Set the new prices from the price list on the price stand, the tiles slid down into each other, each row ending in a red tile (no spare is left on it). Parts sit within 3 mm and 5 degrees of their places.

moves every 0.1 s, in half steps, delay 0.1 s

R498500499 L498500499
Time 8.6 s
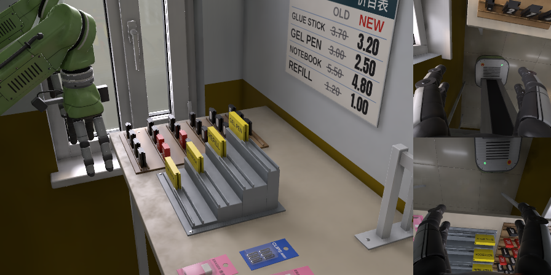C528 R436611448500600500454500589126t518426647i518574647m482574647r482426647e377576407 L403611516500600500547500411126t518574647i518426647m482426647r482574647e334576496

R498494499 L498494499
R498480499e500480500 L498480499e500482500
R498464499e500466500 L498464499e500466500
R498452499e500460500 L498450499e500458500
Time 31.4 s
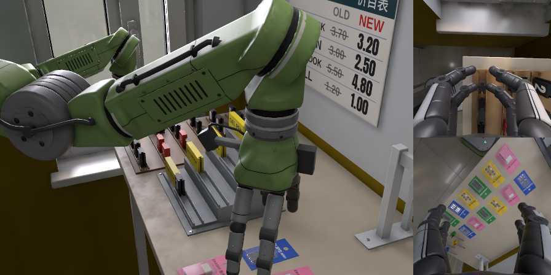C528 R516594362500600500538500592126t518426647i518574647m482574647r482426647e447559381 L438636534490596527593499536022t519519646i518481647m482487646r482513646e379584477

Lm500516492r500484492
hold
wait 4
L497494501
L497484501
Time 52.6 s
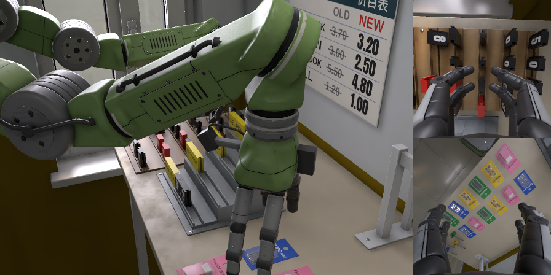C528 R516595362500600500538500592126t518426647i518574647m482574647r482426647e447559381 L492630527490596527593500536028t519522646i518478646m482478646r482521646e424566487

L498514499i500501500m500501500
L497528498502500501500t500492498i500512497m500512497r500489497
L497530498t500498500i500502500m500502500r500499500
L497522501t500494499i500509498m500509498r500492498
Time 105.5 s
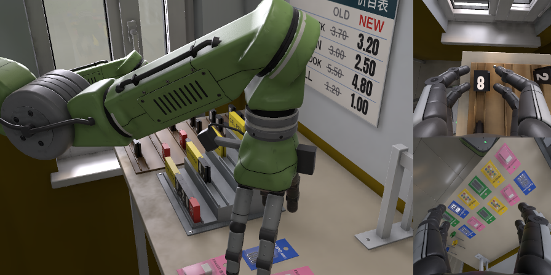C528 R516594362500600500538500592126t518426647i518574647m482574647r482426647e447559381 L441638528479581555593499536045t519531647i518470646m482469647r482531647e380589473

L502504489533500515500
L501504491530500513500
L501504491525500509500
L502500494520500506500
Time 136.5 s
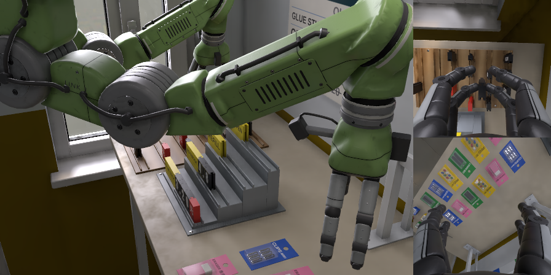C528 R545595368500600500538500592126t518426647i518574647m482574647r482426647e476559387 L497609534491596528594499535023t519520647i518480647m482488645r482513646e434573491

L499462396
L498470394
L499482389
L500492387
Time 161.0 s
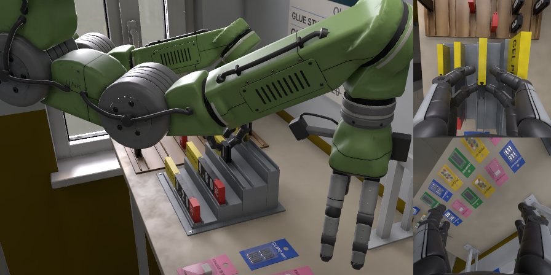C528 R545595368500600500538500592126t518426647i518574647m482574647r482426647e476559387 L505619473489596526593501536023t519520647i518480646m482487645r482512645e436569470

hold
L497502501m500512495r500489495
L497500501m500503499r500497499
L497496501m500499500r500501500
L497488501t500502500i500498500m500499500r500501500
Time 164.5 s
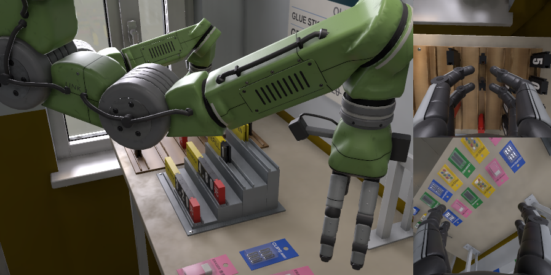C528 R545595368500600500538500592126t518426647i518574647m482574647r482426647e476559387 L488634538490596527594500535018t519517646i518483645m482483645r482517645e424578489

Lt500503501i500497502m500497502r500503502
L497502501t500502501i500497501m500497501
hold
hold
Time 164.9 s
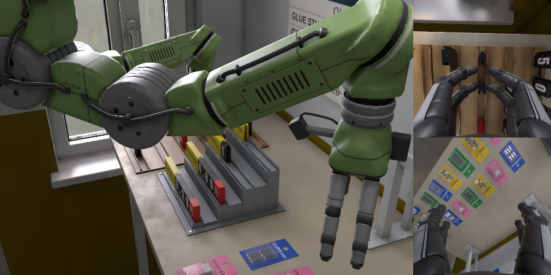C528 R545595368500600500538500592126t518426647i518574647m482574647r482426647e476560387 L488636538490596527594500535020t519518646i518483646m482483646r482518646e424579489

Lm500509500r500491500
Lm500516494r500483494
Lm500516493r500483493
Lm500516493r500483493
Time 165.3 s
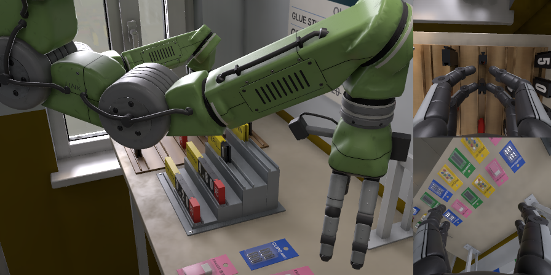C528 R545595368500600500538500592126t518426647i518574647m482574647r482426647e476560387 L488636538490596527594500535022t519519647i518481646m482487645r482513646e424579489

Lm500516492r500484492
hold
hold
hold
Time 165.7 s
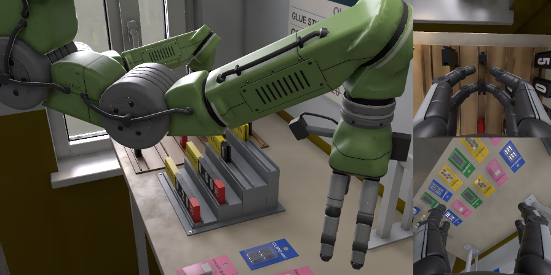C528 R545595368500600500538500592126t518426647i518574647m482574647r482426647e476560387 L488636538490596527594500535022t519519647i518481646m482488645r482512645e424579489

hold
L498494499
L498486499
L499468494
L502450487
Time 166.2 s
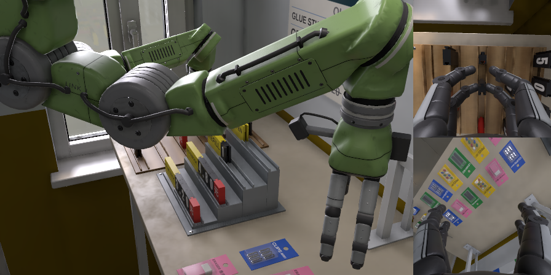C528 R545595368500600500538500592126t518426647i518574647m482574647r482426647e476560387 L488635538490596527594500535022t519519647i518481646m482488645r482513645e424578489

L511440462
L518438436
L525444418
L527448412
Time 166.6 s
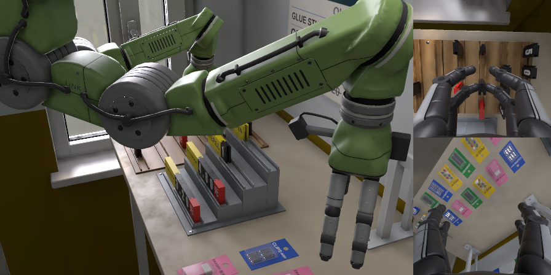C528 R545594368500600500538500592126t518426647i518574647m482574647r482426647e476560387 L490623530491596528594499535022t519519647i518481646m482488644r482513645e425575487

L527452412
L527452412
L527452412
L525454411
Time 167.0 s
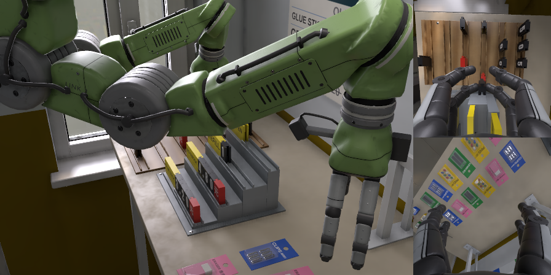C528 R545595368500600500538500592126t518426647i518574647m482574647r482426647e476560387 L497611509490596528594499535022t519519647i518481646m482488644r482513645e430568480

L526456409
L524460408
L524470406
L521482403
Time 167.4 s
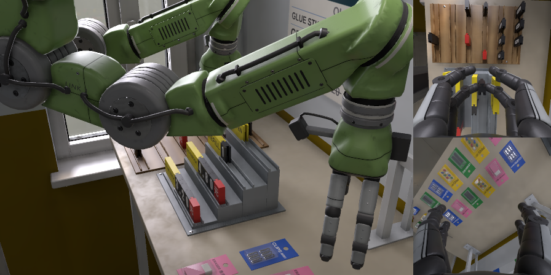C528 R545595368500600500538500592126t518426647i518574647m482574647r482426647e476560387 L503602489490595528594499535022t519519647i518481646m482488644r482513645e435560474

L517500406
L512518412
L506524432
L503522456
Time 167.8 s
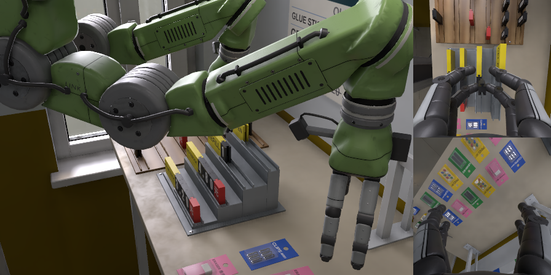C528 R545595368500600500538500592126t518426647i518574647m482574647r482426647e476560387 L507604469490595528594500535022t519519647i518481646m482488644r482513645e440560467

L500516478
L497510493
hold
L497500501
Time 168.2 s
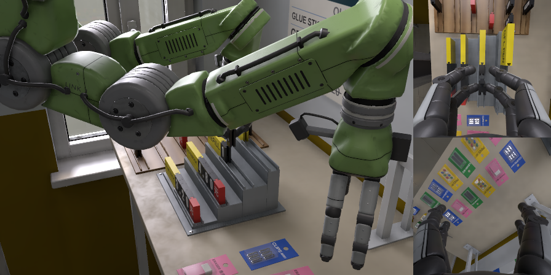C528 R545595368500600500538500592126t518426647i518574647m482574647r482426647e476559387 L508607464490596528594500535022t519519647i518481646m482488644r482513645e440562465

hold
hold
hold
L496500502
L496504507
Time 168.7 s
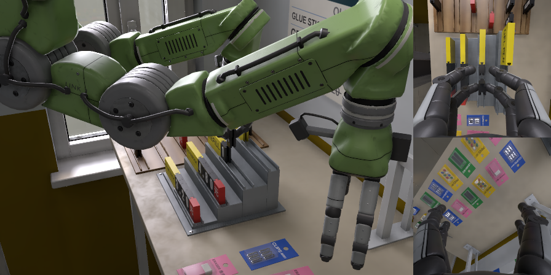C528 R545595368500600500538500592126t518426647i518574647m482574647r482426647e476559387 L508607464490596527594500535022t519519647i518481646m482488644r482513645e440562465

L495506508
L493506510
L495506508
L495506504e499498502
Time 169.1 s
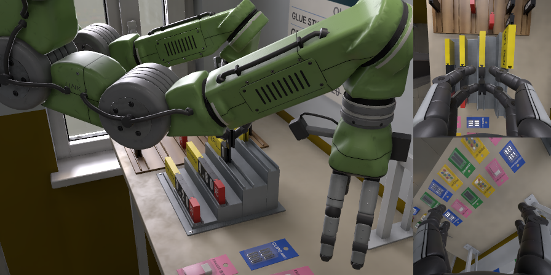C528 R545595368500600500538500592126t518426647i518574647m482574647r482426647e476559387 L507608466490596527594500535022t519519647i518481646m482488644r482513645e440563466

L497506501e500496500
L497506501e500498500
L497506501e500498500
L496504502
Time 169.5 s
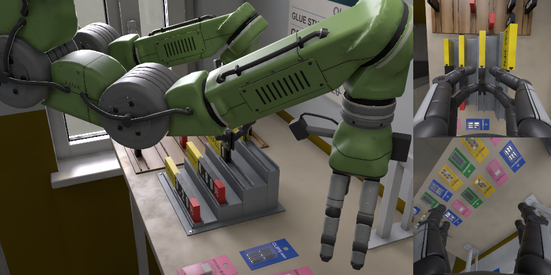C528 R545595368500600500538500592126t518426647i518574647m482574647r482426647e476559387 L507610466490596527594500535022t519519647i518481646m482488644r482513645e439563466

L496506502
L496508502
L497510501
L497510501
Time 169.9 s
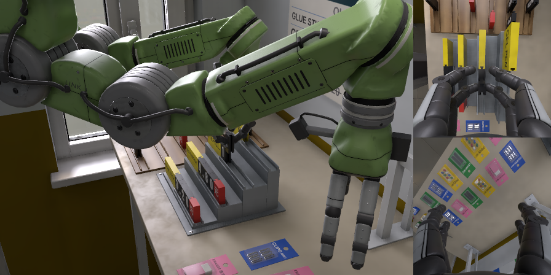C528 R545595368500600500538500592126t518426647i518574647m482574647r482426647e476559387 L507612466490596527594500535022t519519647i518481646m482488644r482513645e439564467

L497510501
L497510501
L497510501
L497510501
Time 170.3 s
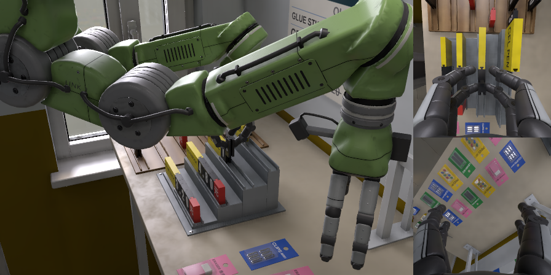C528 R545595368500600500538500592126t518426647i518574647m482574647r482426647e476559387 L507615466490596527594500535022t519519647i518481646m482488644r482513645e439566467

L497508501
L497510501
L497510501
L497510501
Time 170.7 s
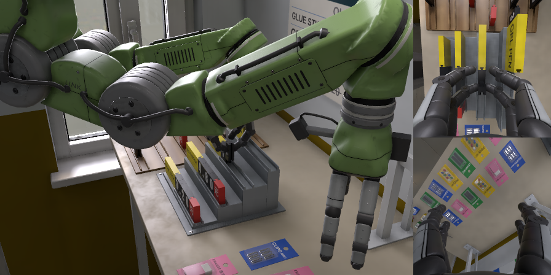C528 R545595368500600500538500592126t518426647i518574647m482574647r482426647e476559387 L507617466490596527594500535022t519519647i518481646m482488644r482513645e439567467

L497510501
L497510501
L496510499
L496508499
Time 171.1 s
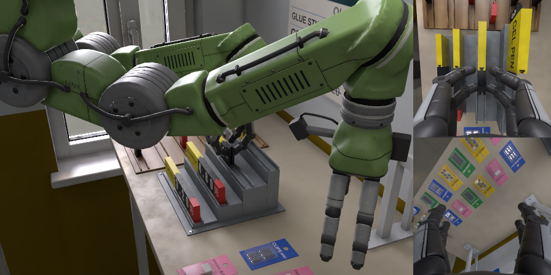C528 R545595368500600500538500592126t518426647i518574647m482574647r482426647e476559387 L507620466490596527594500535022t519519647i518481646m482488644r482513645e439568467

L497504501
hold
hold
Lm500511495r500489495
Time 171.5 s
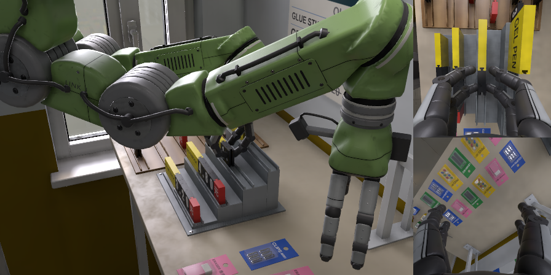C528 R545595368500600500538500592126t518426647i518574647m482574647r482426647e476559387 L507620466490596527594500535022t519519647i518481646m482488644r482513645e439569467

Lm500503499r500497499
Lt500501500i500499500m500499500r500501500
Lt500502500i500498500m500499500r500501500
Lt500503500i500497500m500499500r500502500
Lt500503500i500497500m500498500r500502500
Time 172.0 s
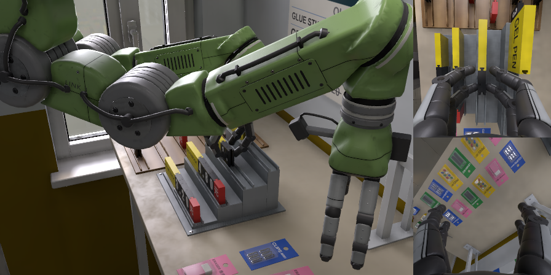C528 R545595368500600500538500592126t518426647i518574647m482574647r482426647e476559387 L507620466490596527594500535025t519521647i518479646m482486645r482514646e439569467

Lm500498500r500502500
Li500500499
L497496501i500501500m500496501r500505500
L497492501m500495501r500505501
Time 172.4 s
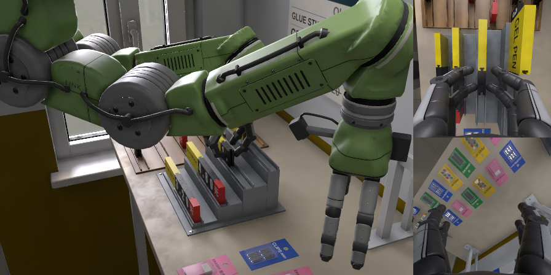C528 R545595368500600500538500592126t518426647i518574647m482574647r482426647e476559387 L507620466490596527594500535029t519523647i518478646m482483645r482517646e439569467

L497482501t500499500i500500501
L498456503m500497501r500503501
L495432511m500498501
L493424536
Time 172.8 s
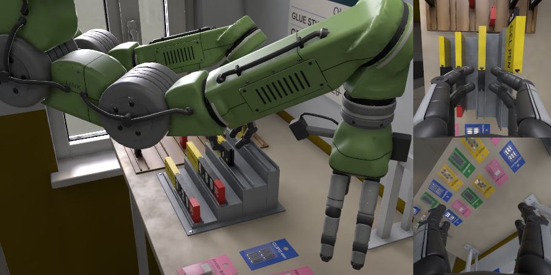C528 R545595368500600500538500592126t518426647i518574647m482574647r482426647e476559387 L507611467490596527594499535028t519522647i518478647m482479646r482522647e439564467

L487434563m500499500
L485458588
L486486601
L489508608
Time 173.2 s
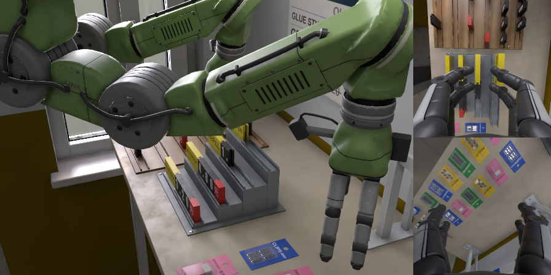C528 R545594368500600500538500592126t518426647i518574647m482574647r482426647e476559387 L505602484490596527594500535028t519522647i518478647m482478646r482522647e436560473

L491522609
L493530605
L492534603
L493538601
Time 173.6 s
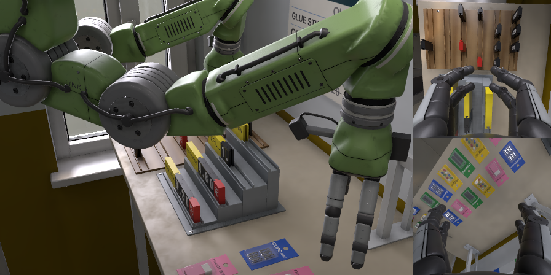C528 R545595368500600500538500592126t518426647i518574647m482574647r482426647e476559387 L504609507490596527594500535028t519522647i518478647m482478646r482522647e435564481

L492540603
L492542603
L493544601
L496548598
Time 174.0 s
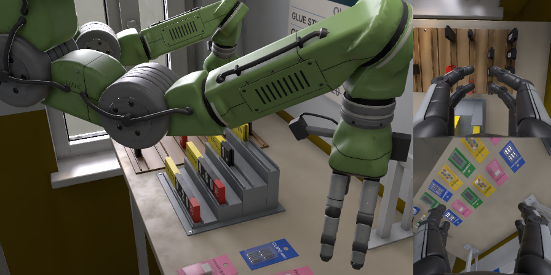C528 R545594368500600500538500592126t518426647i518574647m482574647r482426647e476559387 L503618530489596527594501535028t519522647i518478647m482478646r482522647e437568489

L495548588
L495544566501500498500
L496538543
L497524519
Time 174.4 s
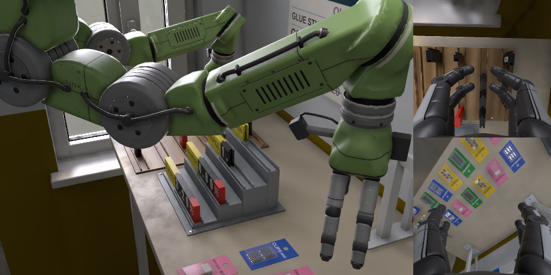C528 R545595368500600500538500592126t518426647i518574647m482574647r482426647e476559387 L502628545489596526594501535028t519522647i518478647m482478646r482522647e439569496

L497512505
hold
hold
hold
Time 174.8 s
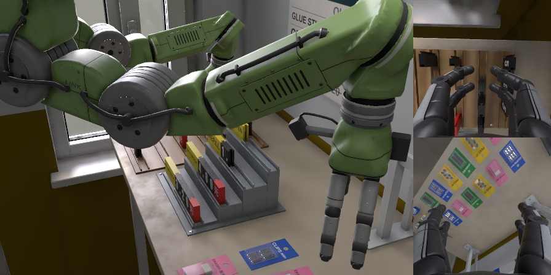C528 R545595368500600500538500592126t518426647i518574647m482574647r482426647e476559387 L502630545490596527594500535028t519522647i518478647m482478646r482522647e439570496

hold
hold
L497514501t500497500i500503500m500503500r500497500
L497528498501500498500t500494498i500508497m500507498r500492497
L497530498t500498500i500502500m500501500r500498500
